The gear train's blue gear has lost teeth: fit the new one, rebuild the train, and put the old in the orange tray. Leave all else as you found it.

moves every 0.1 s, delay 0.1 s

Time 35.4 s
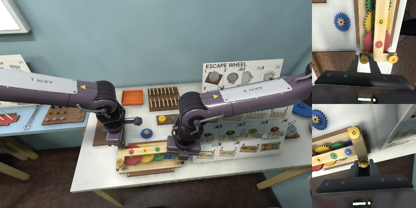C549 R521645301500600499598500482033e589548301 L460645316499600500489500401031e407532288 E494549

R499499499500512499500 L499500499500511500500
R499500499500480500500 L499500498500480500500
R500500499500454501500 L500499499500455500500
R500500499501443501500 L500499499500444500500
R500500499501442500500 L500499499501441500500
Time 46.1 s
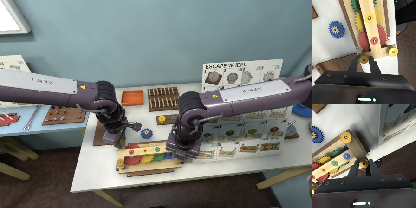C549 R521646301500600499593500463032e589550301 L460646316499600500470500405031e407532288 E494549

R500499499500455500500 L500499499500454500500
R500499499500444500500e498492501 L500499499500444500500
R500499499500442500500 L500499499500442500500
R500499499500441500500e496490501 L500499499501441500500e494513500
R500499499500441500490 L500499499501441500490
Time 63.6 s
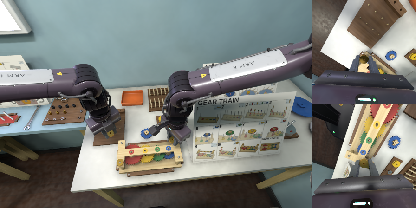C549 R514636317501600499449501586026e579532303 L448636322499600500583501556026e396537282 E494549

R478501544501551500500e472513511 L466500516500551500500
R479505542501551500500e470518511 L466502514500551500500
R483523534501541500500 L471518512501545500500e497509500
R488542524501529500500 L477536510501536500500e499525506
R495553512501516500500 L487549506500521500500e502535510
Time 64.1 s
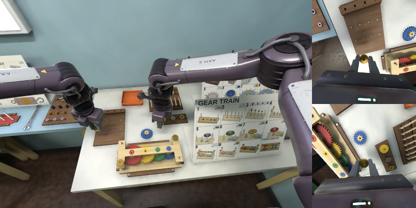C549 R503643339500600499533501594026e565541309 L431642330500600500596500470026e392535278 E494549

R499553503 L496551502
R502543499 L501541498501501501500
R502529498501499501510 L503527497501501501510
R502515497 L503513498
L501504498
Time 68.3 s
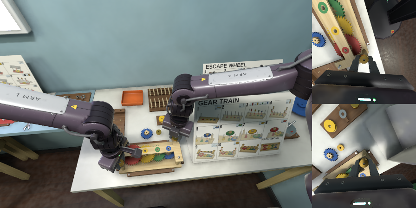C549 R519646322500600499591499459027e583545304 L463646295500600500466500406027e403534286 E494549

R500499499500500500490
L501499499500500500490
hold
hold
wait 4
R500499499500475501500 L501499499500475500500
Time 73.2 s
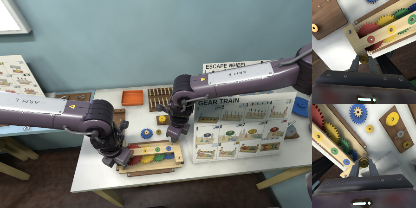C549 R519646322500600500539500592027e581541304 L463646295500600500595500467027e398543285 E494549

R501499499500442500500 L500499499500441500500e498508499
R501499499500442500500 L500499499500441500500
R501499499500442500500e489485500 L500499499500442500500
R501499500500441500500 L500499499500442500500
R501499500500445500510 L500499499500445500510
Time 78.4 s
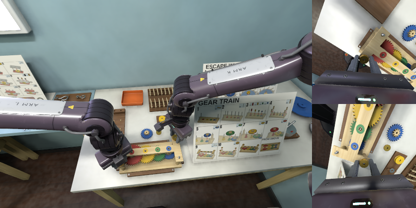C549 R519646322500600500456500590032e578535304 L463646295500600500586500551032e396548284 E494549

R500499499500558500500 L500500499500558500500
R500499499500559499500 L500499499501558500500
R500500499500559499500 L500499499500559500500e505490502
R500500499500558500500 L500499499500559500500
R500499499501558500500e503511500 L501499499500558499500
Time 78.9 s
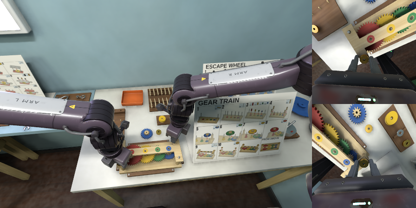C549 R519646322500600499561500579032e582542304 L463646295499600500584500445032e399542285 E494549

R500499499500558500500 L500500498500558500500
R500499498500558500500 L500500499500558500500e506488502
R500500499500558499500 L500499499500558500500
R500500499500555499488 L500499499500555500487
R500500499500536500500e501506500 L500500499500536500500
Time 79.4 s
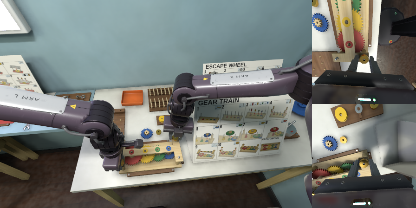C549 R519646322500600500598500482032e584548304 L463646295500600500490500401032e401536285 E494549

R500499499500512500500 L500499499500512500500
R500499499500480500500 L500499499500480500500
R500499498500454500500 L500499499500454500500e497507500
R500499498500443500500 L500499499500443500500
R500499498500442500500e493487502 L500499499500442500500
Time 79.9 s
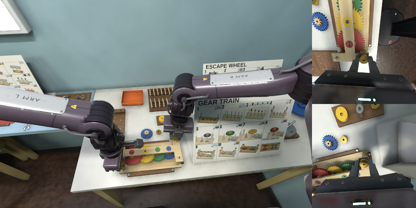C549 R519646322500600499600500506027e584548304 L463646295500600500513500401027e401537285 E494549

R500499499500442500500 L500499499500442500490
R501499499500442501490 L500499499500442500500
R501499499500442501500 L500499499500441500500e497509499
R501499499500441500500 L500499499500441500500
R501499499500441500500e492486501 L500499499500442500500
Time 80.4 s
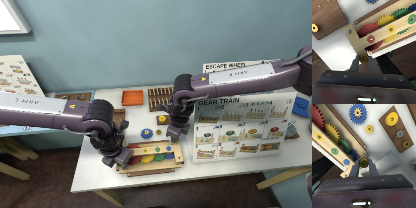C549 R519646322500600500540500592027e582542304 L463646295500600500595500467026e398543285 E494549

R501499499500442500500 L500499499500442500500
R501499499500442500500 L500499499500441500500
R501499499500442500500 L500499499500441500500e499509499
R501499500500442500500e489485500 L500499498500442500500
R501499500500445500510 L501499498500446500510
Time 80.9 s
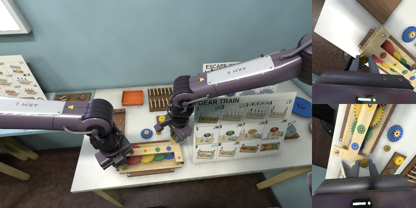C549 R519646322500600500436500577027e578535304 L463646295500600500571500570026e396548284 E494549

R501499500500464500505 L500499499500464500505e501503500
R501499500500488500500 L500499499500488500500e504492502
R501499499500520500500 L501499499500520500500e505486503
R500500499500546500500 L501499499500546500500
R500500499500556500500 L501500499500556500500e506489503
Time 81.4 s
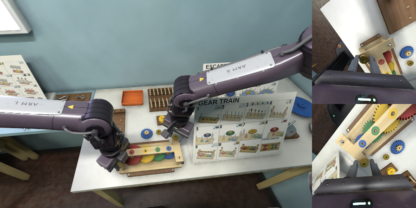C549 R519646322500600500422500562035e576531304 L463646295500600500556500583031e397547284 E494549

R500499499500558500500 L500499499500558500500e502494501
R500500499500559500500 L500499499500558500500
R500500499500559500500 L500500498500558500500
R500499499500558499500e504511501 L500499499500559500500
R500499498500558499500 L500499499500559500500
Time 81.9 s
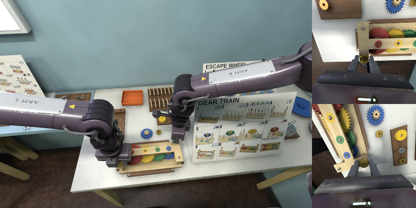C549 R519646322500600500521500598032e581539304 L463646295500600500599500487031e398543285 E494549

R500500499500558500500 L500500499500558500500e505488502
R500500499501558500500 L501500499500558499500
R501499499500558499500 L501499499500558500500
R500499499500558500500e502510500 L500499498500559500500e506488501
R500499499500559500500 L500499499500559500500
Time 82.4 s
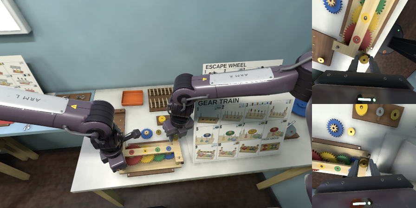C549 R519646322500600499597500526032e584546304 L463646295499600500533500405031e401537286 E494549

R500499499500555500488 L500499499500554500488
R500500499500536499500 L500499499500536500500
R500500499500512499500 L500500499500512500500e497505500
R500499498500480500500 L499500499500480500500
R500499498500454500500e495489502 L500500499500454499500
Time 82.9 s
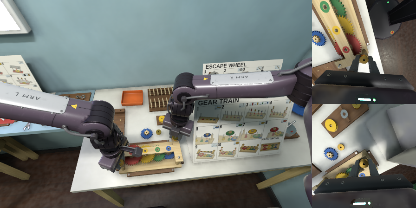C549 R519646323500600500594500466027e585550304 L463645295499600500473500404027e403534286 E494549

R500499498500443500500 L500500499500443500500e490516498
R500499498500441500490 L500500499500441500500
R500499498500441500500e495487501 L500500499500441500490
R501499499500442501500 L500500499500442500500
R501499499500442501500 L500500499500442500500e496510499
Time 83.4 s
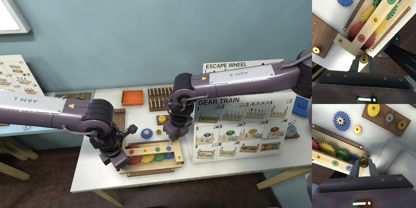C549 R519645322500600500575500566026e583544304 L463645295500600500571500430026e399541285 E494549

R501499499500441500500 L500500499500441500500e499504500
R501499499500441500500 L500500499500441500500
R501499499500442500500 L500500499500442500500e498507499
R501499499500442500500 L500500499500442500500
R501500499500442500500 L500500499500442500500
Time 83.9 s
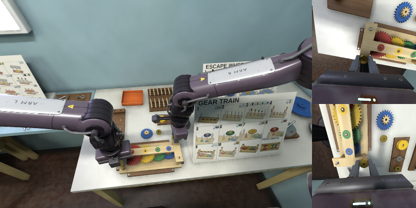C549 R519645322500600500475500597026e580537304 L463645295500600500595500532026e397545284 E494549

R501500500500442500500e489485500 L500500499500442500500e499509500
R501500500500445500510 L501500499500445500510
R501500500500464500506 L501500499500464500506
R501500500500488500500 L501500499500488500500
R501500500500520500500 L501500499500520500500
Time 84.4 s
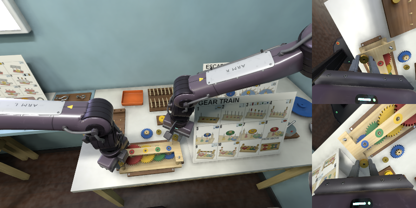C549 R519645322500600500410500543027e576530304 L463645295500600500536500593035e396549284 E494549

R500499500500546500500 L501499499500546500500e504493502
R500499499500557500500 L500499499500556500500
R500499498500558500500 L500499499500558500500e504490502
R500499498500558499500 L500499498500559500500
R500499499500559499500 L501499499500559500500
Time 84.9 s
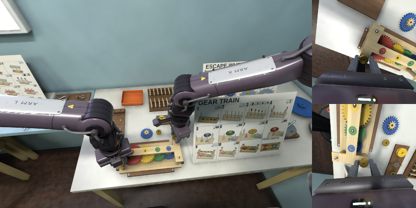C549 R519645322500600499476501597032e580536304 L463645295500600500595500531032e397546284 E494549

R500500500501559500500e504511501 L500500499500558500500e505489502
R500500499501558500500 L500500499500558500500
R500500498500558500500 L500499498500558500500
R500499499500558500500 L500499498500558499500e503489500
R500499499500558500500 L500499499500559499500
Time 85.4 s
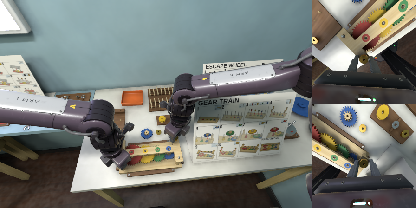C549 R519646322500600500577500564032e583543304 L463646294500600500570500429032e399541285 E494549

R500499499500558499500 L500500499500559500500
R500500499500558499500e500509501 L500500499500558500500
R500500499500555500487 L500499500500554500487
R500499499500536500500 L500499500500536500500
R500499499500516500500 L500500498500516500500
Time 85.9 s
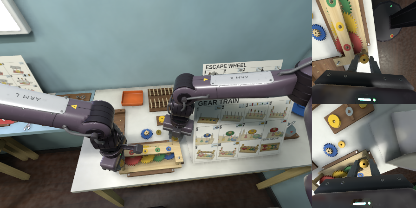C549 R519646322500600499594500466032e585550304 L463646295500600500474500404032e402535286 E494549

hold
L500499499
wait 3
R500500498500500500490 L500499499501500500490
hold
hold
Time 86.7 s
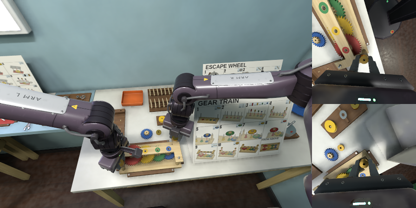C549 R519646322500600500591500459026e585550303 L463646295500600500467500406026e403535286 E494549

R500499498500476500500 L500499499500476500500
R500499498500451500500 L500499499500451500500e496508499
R500499498500442500500e494487502 L500499499501442500500
R500500498500441500500 L500499499501442500500
R500500498500442500500 L500499499500442500500
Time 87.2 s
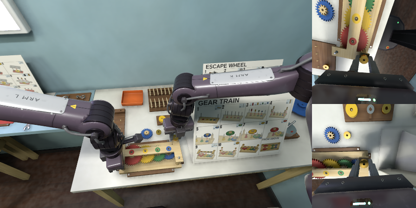C549 R519646322500600500596500527026e584547304 L463646294500600500535500406026e401537285 E494549

R501500498500442501500 L500499499500442500500
R501499499500441501500e494487501 L500499499501441500500e495509498
R501499499500441500500 L500499499501441500500
R501500499500442500500 L500499499500442500500
R501500499500442500500 L500499499500442500500
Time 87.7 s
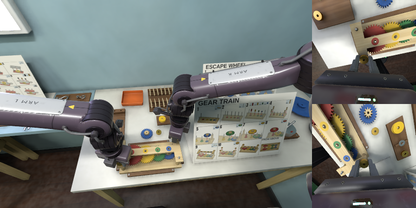C549 R519646322500600500518500598026e581540304 L463646295500600500599500489026e398543284 E494549

R501500499500442500500e491486500 L500499499500442500500e498508500
R501500500500442500500 L500499499500442500500
R501500500500442500500 L500499499500442500500
R501500500500445500510 L501499499500445500510e500508500
R501500500500464500506 L501499499500463500506
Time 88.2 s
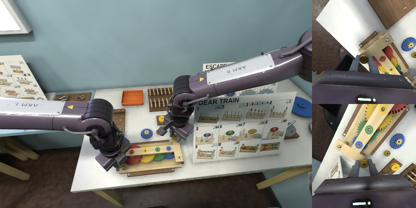C549 R519645322500600500421500561026e577533304 L463646295500600500555500583026e396549284 E494549

R501500500500489500500 L501499499500488500500
R501500500500520500500 L501499499500520500500
R500499499500545500500 L500499499500546500500
R500499499500556500500 L500500498500557500500e504489502
R500499499500559500500 L501500498500558500500
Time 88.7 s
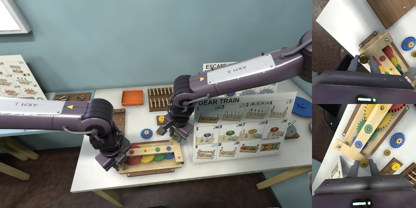C549 R519645322500600500437500578032e578533304 L463645295500600500573500568032e396548283 E494549

R501499499500559500500e504513501 L500499499500558500500
R500500499500558499500 L500499499500558500500
R499499499500558500500 L500499499500559500500
R500499499500558500500 L500500499500559500500e505490502
R501499499500558499500 L500500499500558500500
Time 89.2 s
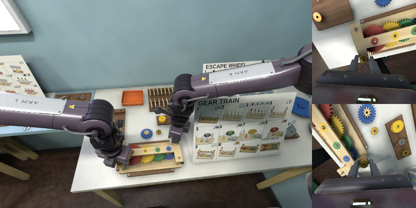C549 R519646322500600499542501591032e582541304 L463646295500600500594500465032e398543284 E494549

R501500499501558499500e501510501 L500499499500558500500
R500500499501559500500 L500499499500558500500
R500499499500558500500 L500499499500558500500
R500500498500558500500 L501499499500559500500e507488501
R500499499500555500487e499508500 L500499499500555500487
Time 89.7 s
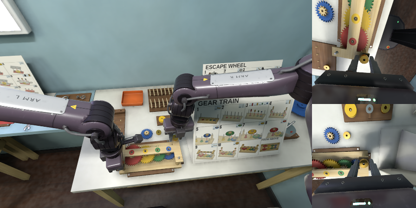C549 R519646322500600500600500504032e584548304 L463646295500600500511500401032e401538285 E494549

R500499499500536500500 L500499499500536500500
R499499499500512500500 L500499499500511500500
R500500498500480500500 L499500498500480500500
R500499499500454500500 L500500499500455500500
R500499499500443500500 L500500499500443500500
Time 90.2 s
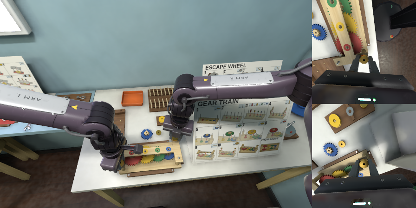C549 R519647322500600500599500484026e585550303 L463646295500600500491500400026e402535286 E494549

R500499499500442500500 L500500499500441500500
R500499499501442500490e493487501 L500500499500442500490e494511498
R501499499500441500500 L500500499501442500500
R501499499500441500500 L500500499500441500500
R501499499500442500500 L500500499500441500500e496509499
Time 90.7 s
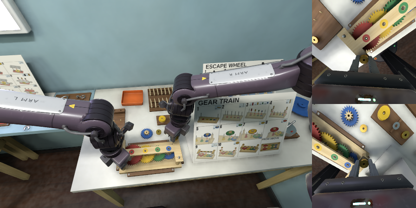C549 R519645322500600500559500581026e582543304 L463645295500600500585500447026e399541285 E494549

R501499499500442500500 L500500498500442500500
R501499499500442501500e492486500 L500500498500442500500
R501499499500442501500 L500500498500442500500
R501499500500442500500 L500500499500442500500
R501499500500442500500 L500500499500442500500e498508499
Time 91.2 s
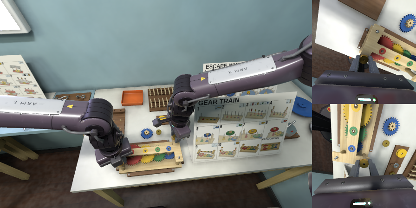C549 R519645322500600500454500589026e579536304 L463645295500600500585500552026e397546284 E494549

R501499500500445500510 L501500499500445500510
R501499500500464500506 L501500499500464500506
R501500500501488500500 L501500499500488500500
R501500500501520500500 L501500499500520500500
R501499500500546500500 L501500499500545500500e503492502
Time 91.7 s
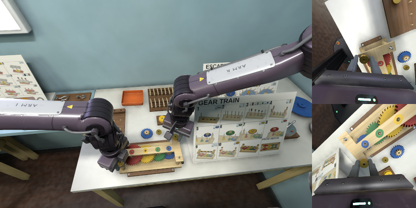C549 R519645322500600500412500547028e576531304 L463645295500600500541500591036e396550283 E494549

R500500499500557500500 L501499499500556500500
R500499499500558500500e505512501 L500499499500558500500
R500499499500558500500 L500499498500559500500
R499499499500559500500 L500499499501559500500e504489502
R500500499500559499500 L500499499500558500500
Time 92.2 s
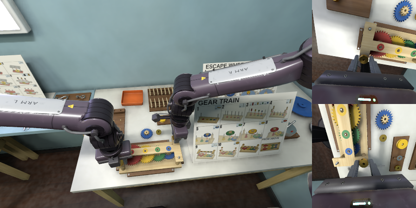C549 R519645322500600499498501600032e580537304 L463645295500600500600500509032e397545284 E494549

R501500499500558499500 L501499499500558500500
R501500498500558500500 L500500499500559500500e506489502
R500499499501558500500 L500499499500559500500
R500499499500558499500e500510501 L500499499500558500500
R500499499500559499500 L500500499500558499500
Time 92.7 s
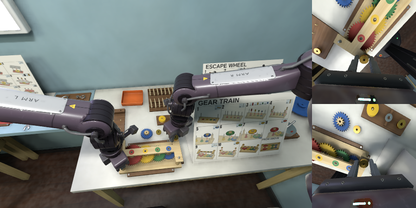C549 R519645322500600500589500546032e584545304 L463645295499600500552500415032e400539285 E494549

R500500498500559500500 L500499499500558499500
R500500499501555500487 L500499498500555500487e506489501
R500499499500536500500 L500499499500536500500
R500499499500511500500 L500500500500512500500
R500499499500480500500e497493501 L500500499500480500500
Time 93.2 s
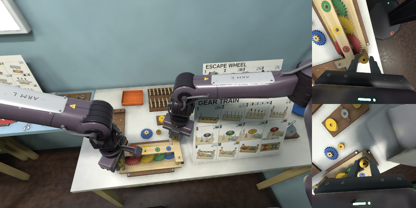C549 R519645322500600500592500462032e585550303 L463645295500600500469500405032e402534285 E494549

R500500499500454500500 L500500499500454500500e496509500
R500500498500443500500 L500499499500443500500
R500500498500441500500 L500499499500441500500
R500500498500442500500 L500499499500442500500
R501500499500442500490 L500499498500442500490e496510499
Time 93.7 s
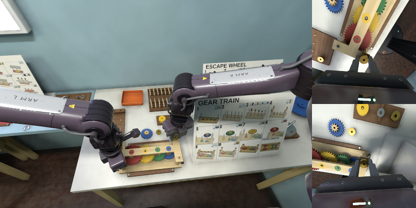C549 R519645322500600500588500548027e583545304 L463645295500600500554500416026e400539285 E494549

R501500499500442500500 L500499498500442500500
R501500499500441501500 L500499498500442500500
R501500499500441501500 L500499499500441500500e497509499
R501500499500442500500 L500499499500441500500
R501500499500442500500e490485501 L500499499500442500500
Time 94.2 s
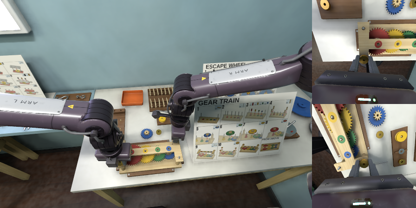C549 R519645322500600500496500600026e581539304 L463645295500600500599500511026e397544284 E494549

R501500500500442500500 L500499499500442500500
R501500500500442500500 L500499499500442500500
R501500500500445500510 L501499499500445500510e498508499
R501500500500464500506 L501499499500464500506
R501500500500484500500 L501499499500484500500
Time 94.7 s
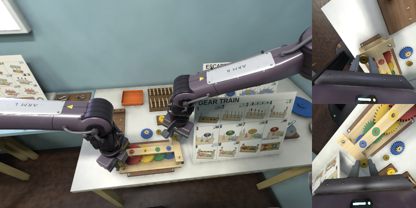C549 R519645322500600499412501547026e577531304 L463645295500600500541500591026e396549284 E494549

hold
hold
hold
hold
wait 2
R500499499501524500500 L500500499500524500500
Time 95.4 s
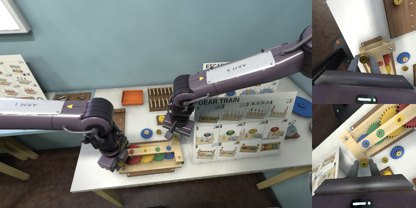C549 R519645322500600499409501541032e576531304 L463645295500600500534500594032e396549283 E494549

R500499499501549500500e506510502 L500500499500549500500e504492501
R500500499500558500500 L500499499500558500500
R501500500500558500500 L501499499500558500500
R501500499500558500500 L500500499500558500500e504490502
R500499499500558500500 L500499499500558500500
